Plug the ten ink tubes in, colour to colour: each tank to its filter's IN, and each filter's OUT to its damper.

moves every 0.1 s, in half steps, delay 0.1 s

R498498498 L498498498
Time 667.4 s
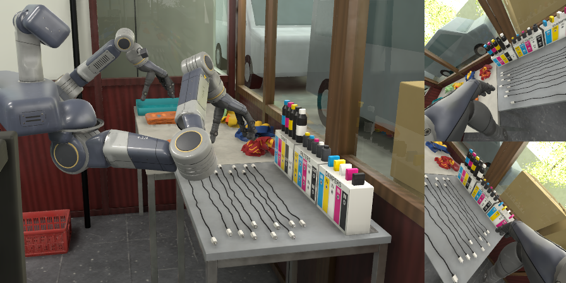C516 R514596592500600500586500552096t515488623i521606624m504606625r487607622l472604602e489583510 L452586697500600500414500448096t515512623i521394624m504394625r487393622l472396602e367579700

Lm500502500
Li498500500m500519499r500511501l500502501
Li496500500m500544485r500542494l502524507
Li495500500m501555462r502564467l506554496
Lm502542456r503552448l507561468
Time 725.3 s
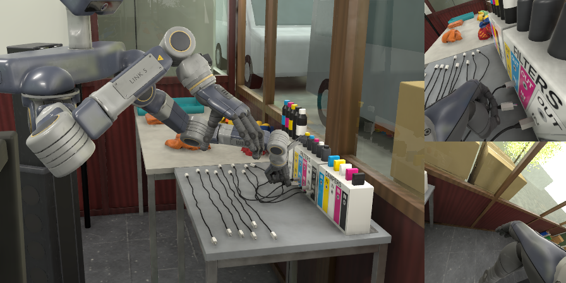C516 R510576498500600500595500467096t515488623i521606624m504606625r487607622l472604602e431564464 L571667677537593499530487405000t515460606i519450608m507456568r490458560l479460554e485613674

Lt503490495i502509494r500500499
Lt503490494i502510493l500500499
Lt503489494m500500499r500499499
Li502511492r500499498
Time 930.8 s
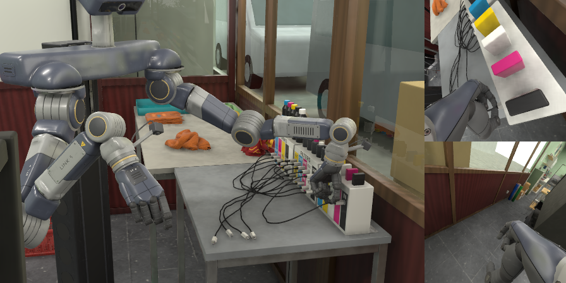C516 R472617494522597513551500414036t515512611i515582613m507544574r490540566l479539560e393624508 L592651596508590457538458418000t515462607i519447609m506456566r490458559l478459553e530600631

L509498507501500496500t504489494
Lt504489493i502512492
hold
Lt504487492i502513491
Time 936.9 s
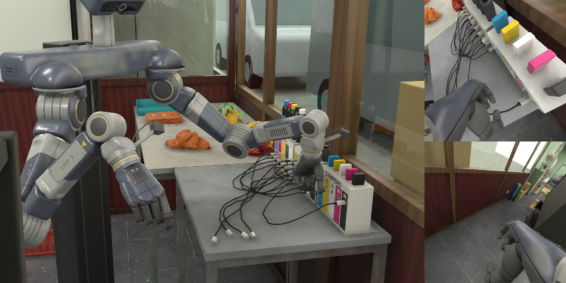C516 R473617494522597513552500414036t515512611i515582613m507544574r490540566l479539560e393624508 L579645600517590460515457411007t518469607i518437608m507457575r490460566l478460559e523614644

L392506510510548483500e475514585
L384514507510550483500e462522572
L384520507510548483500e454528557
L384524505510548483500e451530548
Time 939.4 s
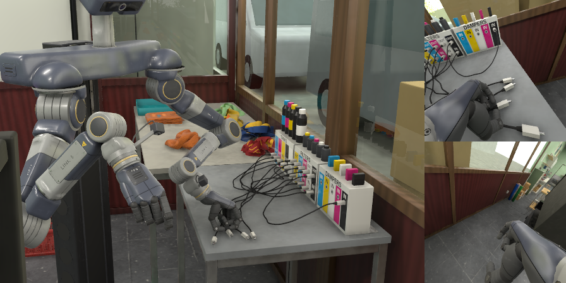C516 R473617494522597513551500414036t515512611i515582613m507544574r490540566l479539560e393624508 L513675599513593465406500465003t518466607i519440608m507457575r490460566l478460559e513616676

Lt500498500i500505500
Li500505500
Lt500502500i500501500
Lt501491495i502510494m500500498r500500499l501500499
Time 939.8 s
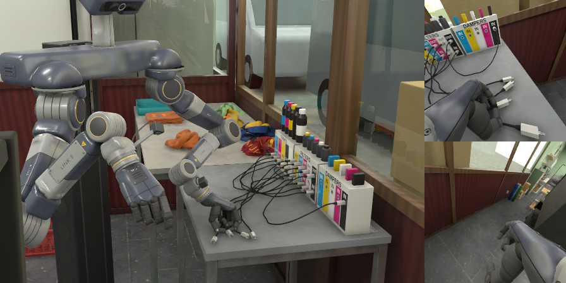C516 R472617494522597513551500414036t515512611i515582613m507544574r490540566l479539560e393624508 L513676599513593465406500465000t518465607i518444608m507457575r490460566l478460559e513616676

Lt502481488i504518487m500500497r500500497l501500497
Lt503475482i505523482m500500497
Lt503477484i505521484m500500497r500500497
Lm500500497r500500497l500500498
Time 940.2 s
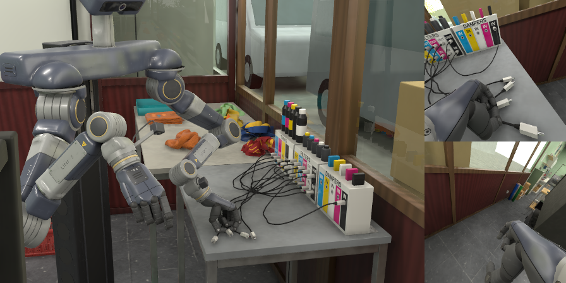C516 R473617494522597513551500414036t515512611i515582613m507544574r490540566l479539560e393624508 L513676599513593465406500465000t518462605i519447606m507457572r490460563l479460557e513616676

Lm500500497l500500498
L498498502t504477484i505522484m500500497r500500497l500499498
L502484502m500500497r500500497l500499498
L508464503498498502500e507488507
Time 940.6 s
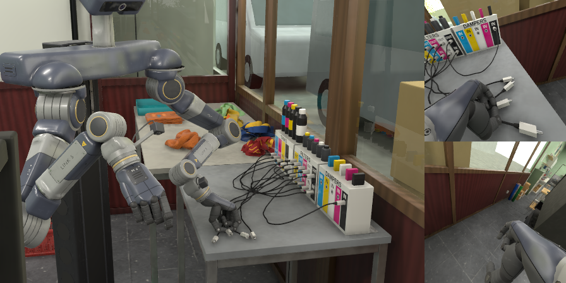C516 R473617494522597513551500414036t515512611i515582613m507544574r490540566l479539560e393624508 L513676599513593465406500465000t517461605i519447606m507456568r490460560l479460555e513616676

L522442505494482503500t503479486i504520486m500500497r500499497l500499498e497496510
L535426507489464507500t503483489i504517489m500500497l500499498e481512510
L554418507483450508500t502487493i503513493m500500497r500499498e469526504
L571420509481442510500m500499498r499499499l500499498e469536492
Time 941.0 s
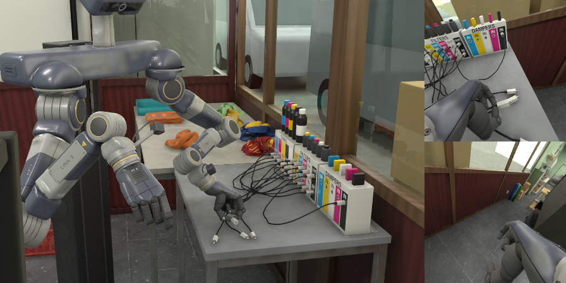C516 R473617494522597513551500414036t515512611i515582613m507544574r490540566l479539560e393624508 L518664599516592463412496453000t517462606i519447607m507456565r491459557l478459552e512616678

L588434509481440510500t503484491i504516490e477536477
L599450511481440510500t503481488i504518487r499498499e491530462
L607464512481440508500t504478486i505520485e506518456
L612476510481440508500t504476483i505521482e520506454
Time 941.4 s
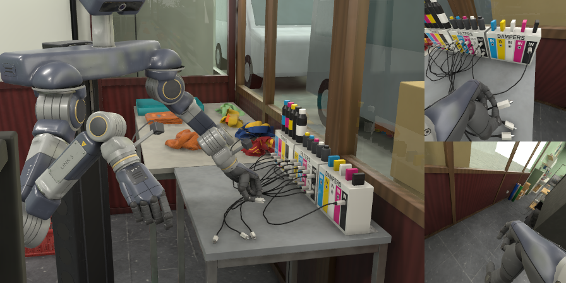C516 R472617494522597513551500414036t515512611i515582613m507544574r490540566l479539560e393624508 L537650601526588459442481421000t517462606i519447608m507455563r490458556l478458550e507623673

L614486511481440508500t505474481i506523480l500500501e528494453
L611496512481440508500t505475481e534486456
L607506512481440508500e534482456
L597512511481440508500i506523481e534482456
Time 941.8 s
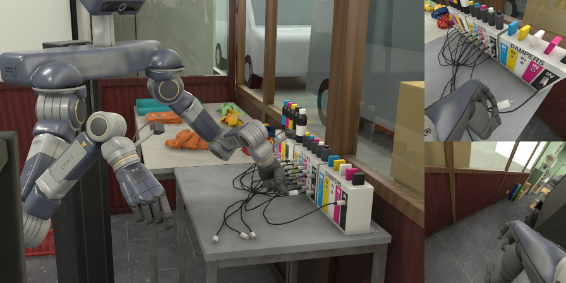C516 R473617494522597513551500414036t515512611i515582613m507544574r490540566l479539560e393624508 L562647603537585462484466407000t517461606i519447608m507455563r490457555l478458551e512622664

L577514510483448508500e529482461
L560514508485460504500e522484471
L541512507492474503500
L527510508496488501500
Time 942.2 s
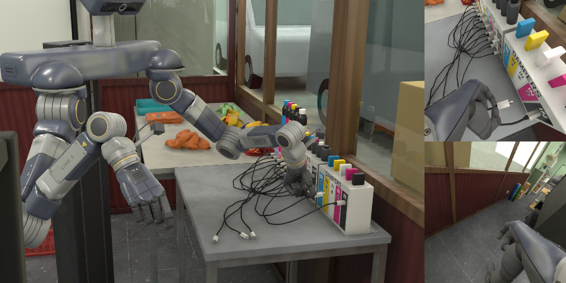C516 R473617494522597513551500414036t515512611i515582613m507544574r490540566l479539560e393624508 L580650605546583468522454414000t517461606i519447608m507455563r490457556l478458551e519618655

L514506504498496500500t504476483i505522482
L508502503t504480487i505519486m500499499r500499499l500500499
L502498502500500498500t503484490i503515490m500499498
Lt503488493i503512493
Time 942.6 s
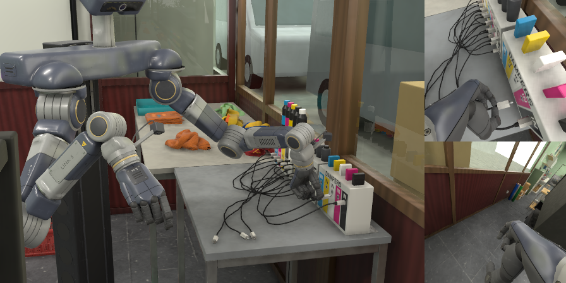C516 R473617494522597513551500414036t515512611i515582613m507544574r490540566l479539560e393624508 L585652606547583469527453416000t516461606i519447608m507455562r490457555l478458551e520617654

Lm499500500l501500500
Li503513492m500500501
L500500502500500502500
L511502506496496514500
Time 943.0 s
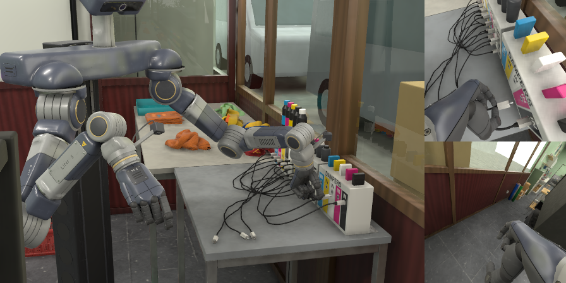C516 R473617494522597513551500414036t515512611i515582613m507544574r490540566l479539560e393624508 L585652606547582469527453416000t516462607i519447608m506455561r490456555l478457550e520617654

L523504507493494525500
L522502505493498519500
L514500504r500500501l500501501
L506498503500500500500
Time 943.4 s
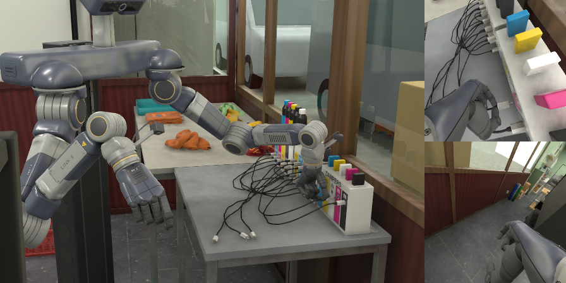C516 R473617494522597513551500414036t515512611i515582613m507544574r490540566l479539560e393624508 L588653607537587467535454418000t516462607i519447608m507454562r490456555l478457550e523613651

L504498502
L506498503
L508498503l501500500
L508498503500498498500
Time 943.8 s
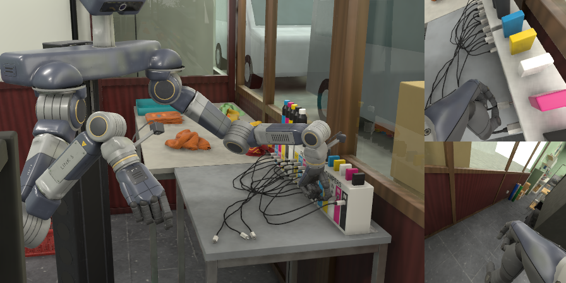C516 R472617494522597513551500414036t515512611i515582613m507544574r490540566l479539560e393624508 L590653607537587467535454418000t516462607i519447608m507454562r490456556l478458551e524612650

L508496503501498496500t503484491i503515490
L510496503501498494500t504482489i504517488
L509496505501496494500t505479486i505519485
L511494506501496494500t505477484i505521483
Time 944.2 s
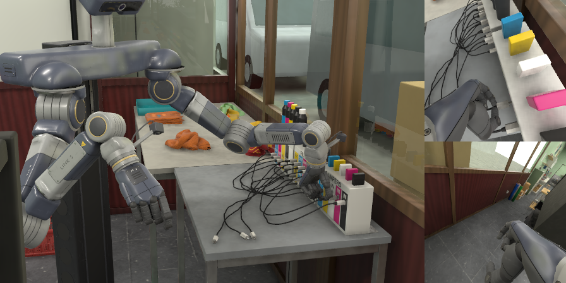C516 R472617494522597513551500414036t515512611i515582613m507544574r490540566l479539560e393624508 L591653607539586468535454418000t515462606i519447608m507454562r490456556l478458551e524612650

L511494506501498494500t506476482i506523481
Lt506475481i506524480
hold
hold
